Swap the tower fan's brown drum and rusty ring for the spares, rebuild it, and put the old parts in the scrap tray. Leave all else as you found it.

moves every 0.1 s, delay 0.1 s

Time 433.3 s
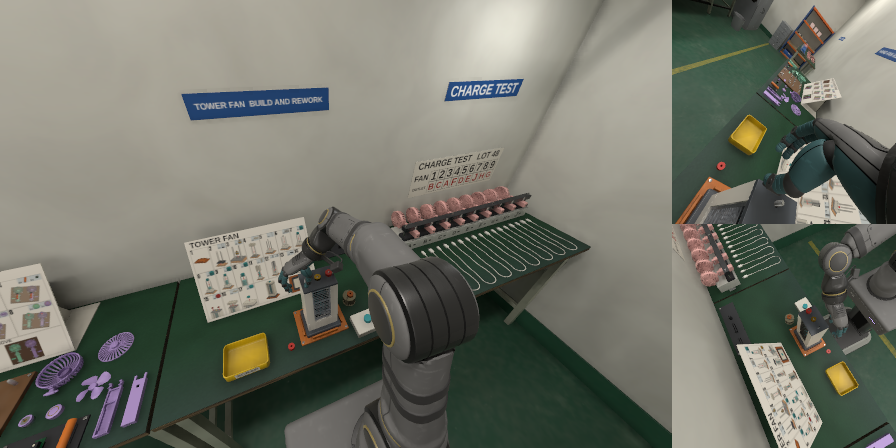C537 R471627349500600500401500488031t513518604i520561605m505561605e519553287

R478552482500528500500
R481560484500525500500
R484564487500522500500
R490566491501515500500
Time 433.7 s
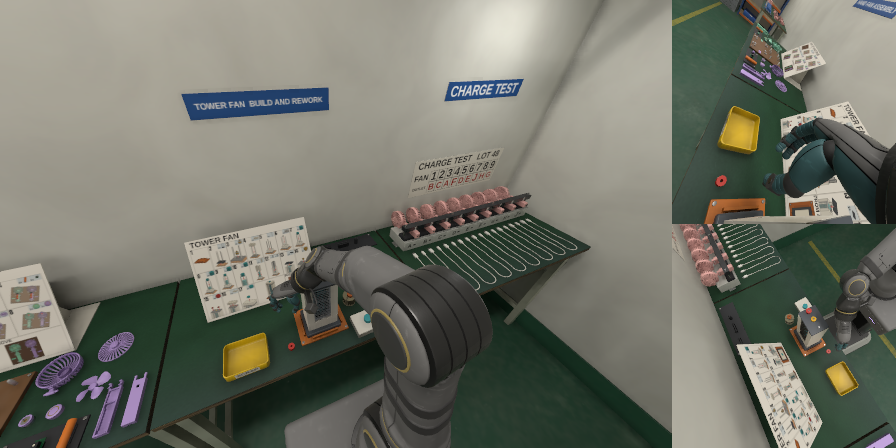C537 R463644342500600499402500522031t513518604i520561605m505561605e519552283

R495568495501508500500
R499569498e471519546
R501566500
R501556501501500499500
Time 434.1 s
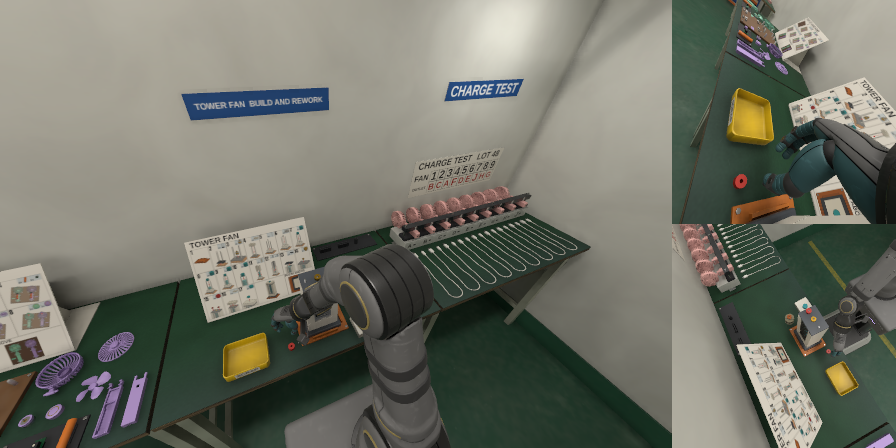C537 R461671340500600499405500532031t513518604i520561605m505561605e509558299

R501541502
R501524501
R500512501
hold
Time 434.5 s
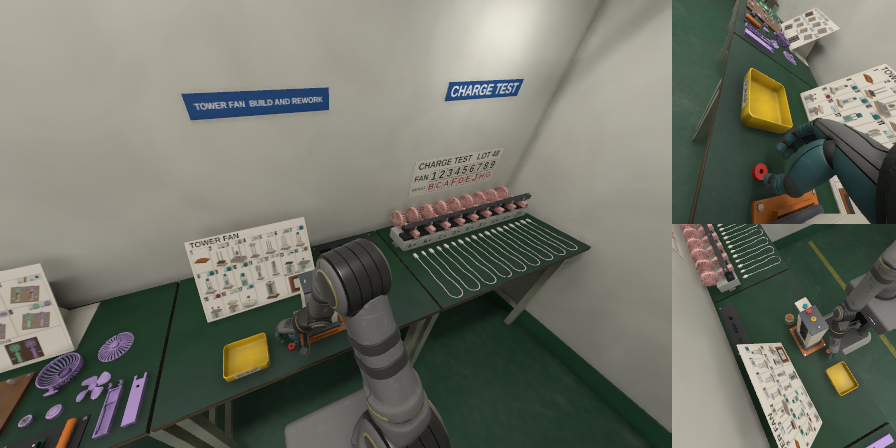C537 R461682340500600500405500532031t513518604i520561605m505561605e503564307

R500501501
hold
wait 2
R501506500
R501512500
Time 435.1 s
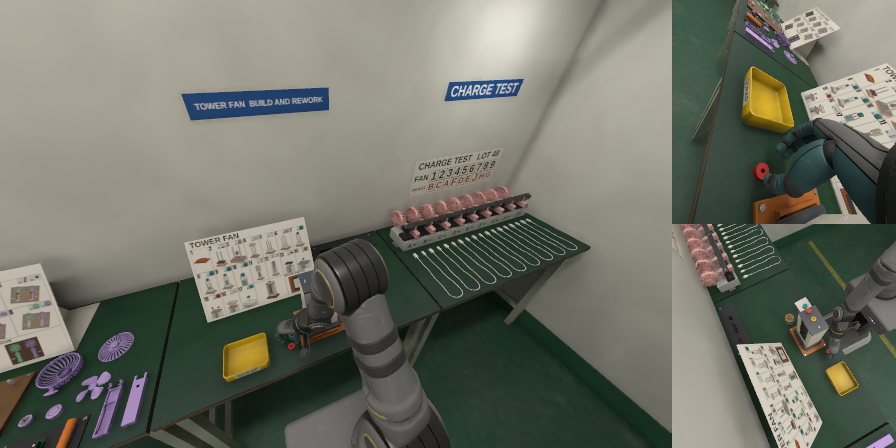C537 R461683340500600500405500532031t513518604i520561605m505561605e503564307

R501516500
R500516501
R501515501
R501513500
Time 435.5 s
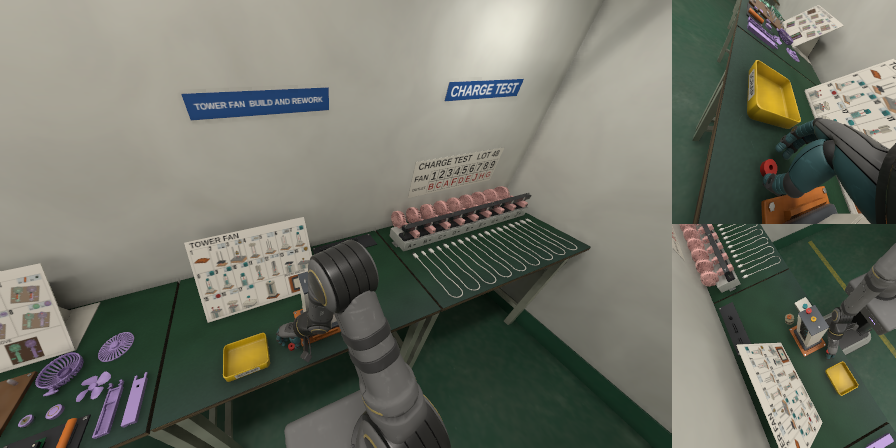C537 R461688340500600500405500532031t513518604i520561605m505561605e499568311

R500508500500500501500
R500504500
hold
hold
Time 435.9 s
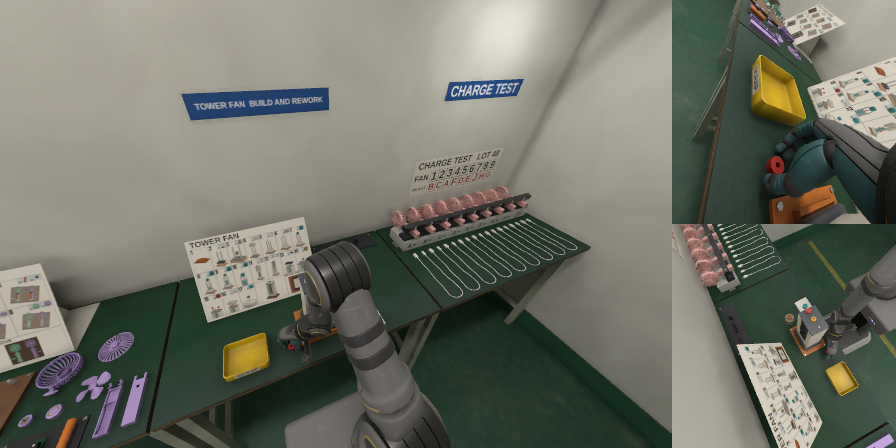C537 R461691340500600500405500532031t513518604i520561605m505561605e498570312

hold
Rt500504500i500496500m500496500
hold
Rt500504500i500496500m500496500
Rt500503500i500496500m500496500
Rt500503500i500496500m500496500
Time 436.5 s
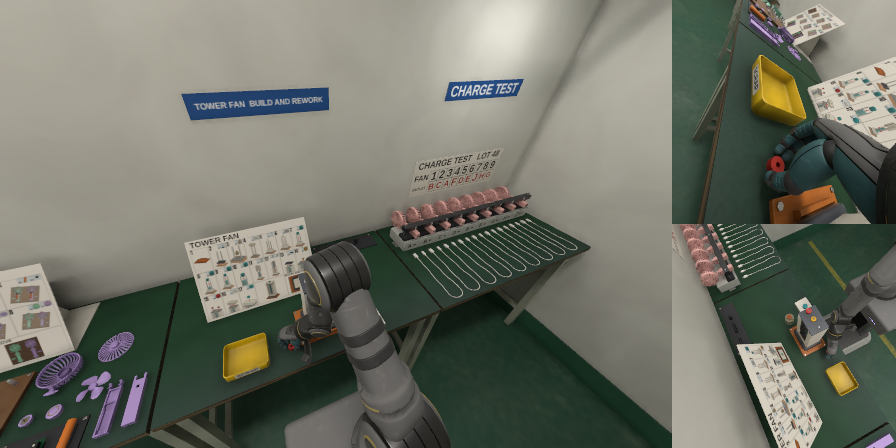C537 R461691340500600500405500532023t513522604i520557605m505557605e498570312

Rt499503500i500496500m500496500
Rt499503500i500496500m500496500
Rt500499500i500496500m500498500
Ri500495500m500501500
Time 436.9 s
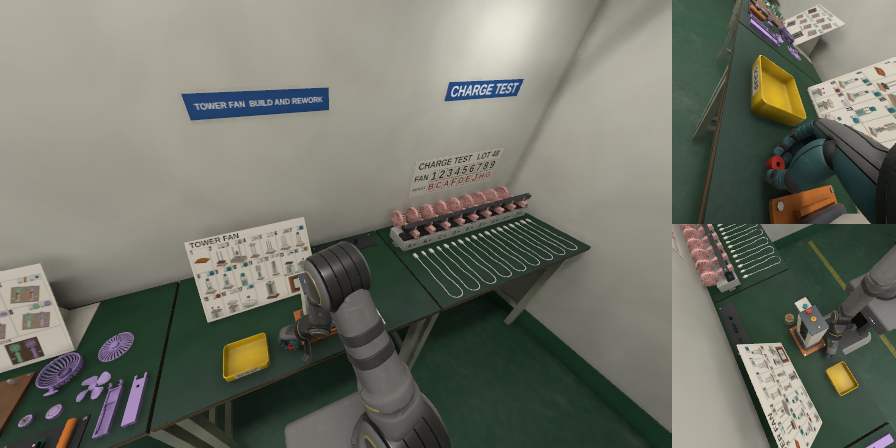C537 R461691340500600500405500532017t513524604i520552605m505553605e498570312

Rt500503500i500499500m500499500
Rt501510498i499499499m500496499
hold
R501493501t500507498m500497499
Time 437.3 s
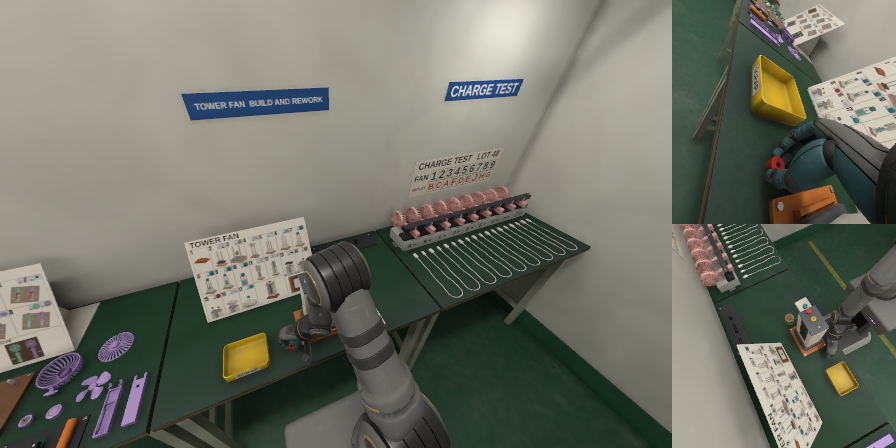C537 R461691340500600500405500532015t513525604i520552605m505553605e498570312

R501482501t500507498i500497499m500496498
R500466500t500508498i500496499m500495498
R500450500
R500438500t500509498i499495499
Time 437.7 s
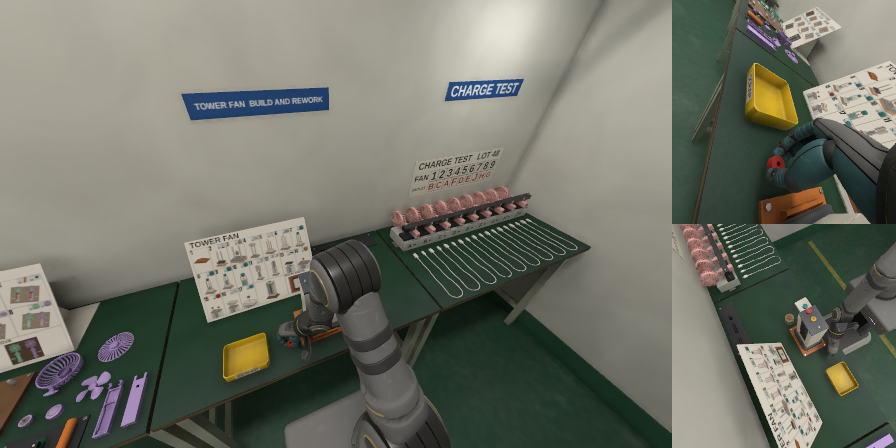C537 R461683340499600500405499532014t513525604i520552605m505553605e501566309

R501433501t500511497m500494498
R502431503499497500500t500512496i499495498m500493497
R504431506499491500500t501513496i499494498
R507432509499484499500m499493497
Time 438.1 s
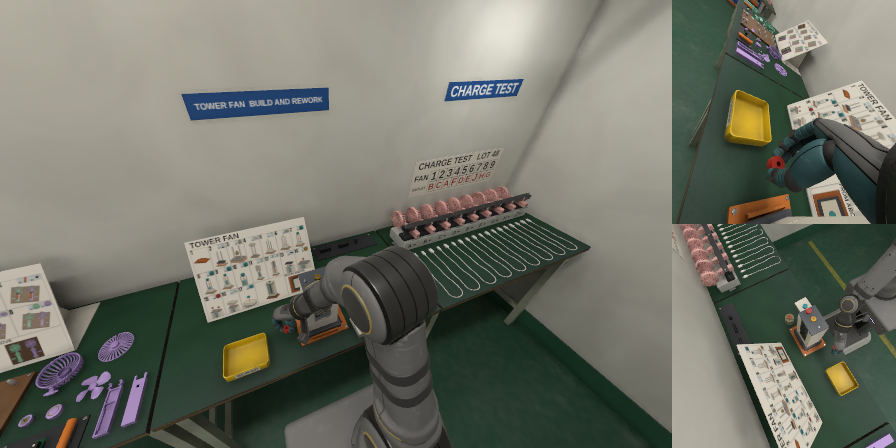C537 R461657341499600500404499528014t513526604i520551605m506553605e515554290

R509433512500478499500
R512436515499473499500
R513440517499468499500
R515450519499465499500
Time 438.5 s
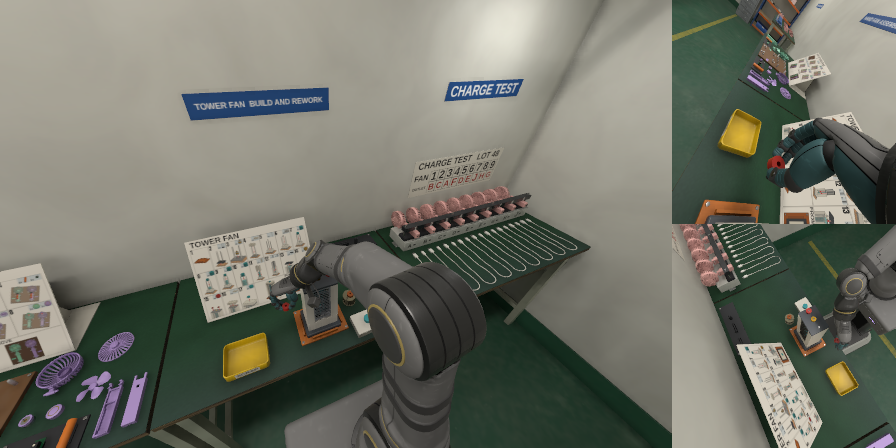C537 R463637344499600500400499504013t513526604i520551605m505553605e519552284

R515463519499464499500
R514476520499463500500
R514486520499463500500
R513492520500463500500
